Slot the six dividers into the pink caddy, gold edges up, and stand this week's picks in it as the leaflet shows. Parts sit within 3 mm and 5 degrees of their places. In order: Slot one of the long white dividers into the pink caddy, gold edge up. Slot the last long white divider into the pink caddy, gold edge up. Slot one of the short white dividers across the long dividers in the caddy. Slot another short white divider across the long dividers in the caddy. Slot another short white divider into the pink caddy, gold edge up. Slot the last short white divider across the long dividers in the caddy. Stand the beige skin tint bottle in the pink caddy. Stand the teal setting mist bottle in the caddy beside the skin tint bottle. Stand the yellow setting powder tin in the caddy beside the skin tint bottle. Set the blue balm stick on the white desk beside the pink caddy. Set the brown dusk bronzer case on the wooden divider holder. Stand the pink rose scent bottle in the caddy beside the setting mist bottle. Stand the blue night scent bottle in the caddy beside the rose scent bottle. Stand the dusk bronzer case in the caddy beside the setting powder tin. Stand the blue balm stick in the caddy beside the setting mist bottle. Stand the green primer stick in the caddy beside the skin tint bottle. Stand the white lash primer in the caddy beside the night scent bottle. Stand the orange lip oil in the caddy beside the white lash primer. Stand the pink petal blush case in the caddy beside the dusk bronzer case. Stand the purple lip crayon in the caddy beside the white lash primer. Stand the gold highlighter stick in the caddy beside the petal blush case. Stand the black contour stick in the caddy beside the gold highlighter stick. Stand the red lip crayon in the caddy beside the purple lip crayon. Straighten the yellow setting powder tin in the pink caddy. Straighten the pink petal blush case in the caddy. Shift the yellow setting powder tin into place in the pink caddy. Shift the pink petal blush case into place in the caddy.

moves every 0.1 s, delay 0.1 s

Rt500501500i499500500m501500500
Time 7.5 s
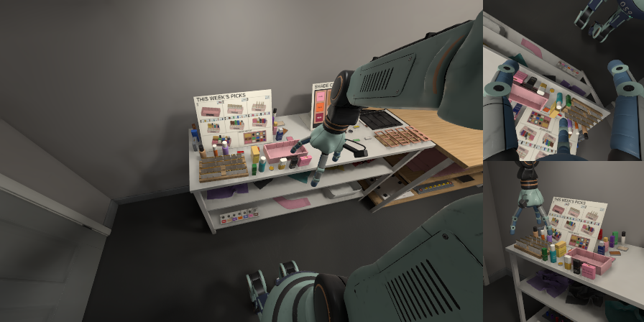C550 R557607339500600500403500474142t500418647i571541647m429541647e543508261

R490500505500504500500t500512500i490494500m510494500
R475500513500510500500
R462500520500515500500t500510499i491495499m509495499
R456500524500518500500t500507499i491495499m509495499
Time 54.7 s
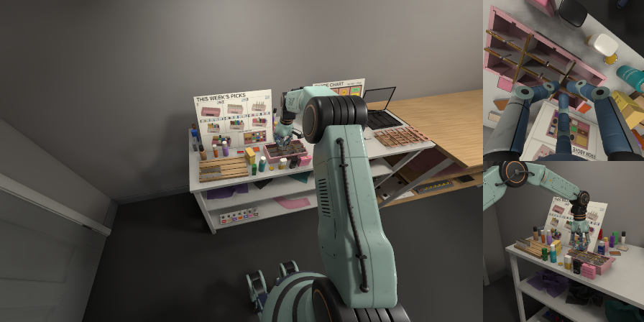C550 R548653408503600501403503476013t500485647i512507646m487508646e545555328

hold
R500499500
hold
hold
R498486494501508500500t500495500i505503501m495502500
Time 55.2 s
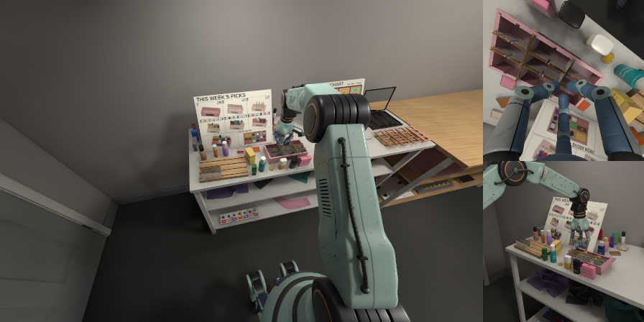C550 R548651408503600501403503476014t500485647i513507646m487508646e545553327

R494474487501517500500
R488473474500523501500
R483480463500526501500
R481488457500526500500
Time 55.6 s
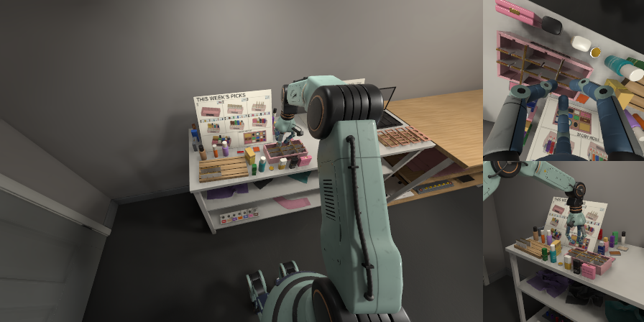C550 R545643402503600501400503498023t500480647i517510647m483509646e544545321

R479495455500526500500
R479499455500527501500
R480500455500527501500
R480500455500527501500
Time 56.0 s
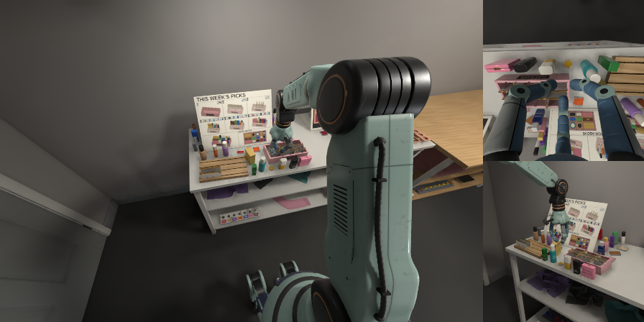C550 R536639383502600501407502537024t500480647i518510647m483510646e540530307

R479500454499527501500
R479500455499526501500
R479501456500526501500
R479501456500527501500
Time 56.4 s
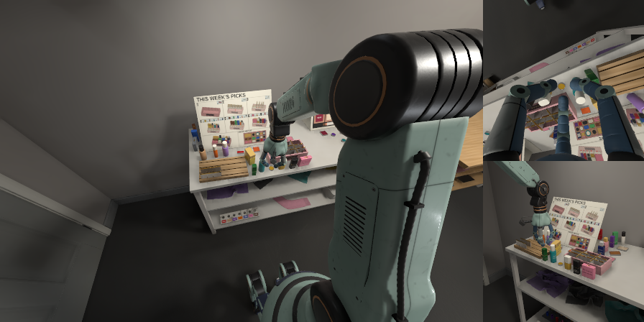C550 R527639363502600501429501571024t500480647i518510647m483510646e537521295

R480500456499527501500
R481500457499526501500
R482500460499524501500
R485500467499519501500
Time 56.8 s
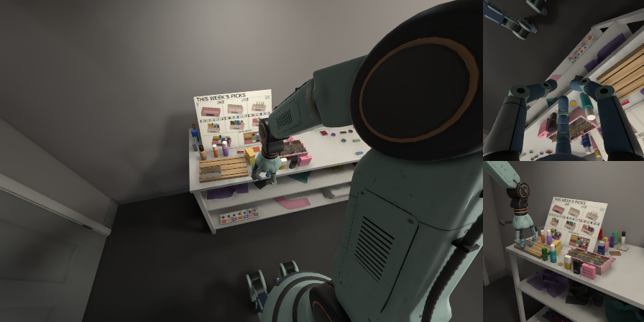C550 R519639343501600501462500593024t500480647i518510647m483510646e536515283

R489500477499514501500
R494500489
R498500497500502500500
hold
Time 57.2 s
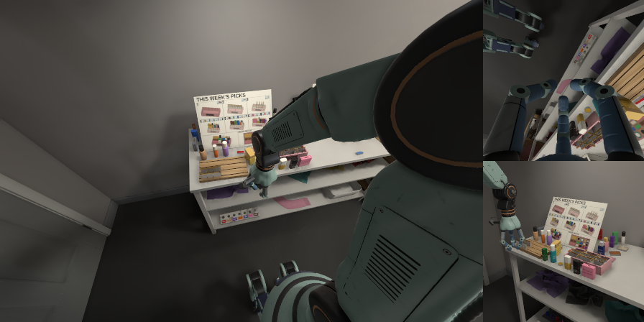C550 R514639333500600500483500599024t500480647i518510647m483510646e537513277

hold
hold
B503503500
B509508500
R499501501 B515514500
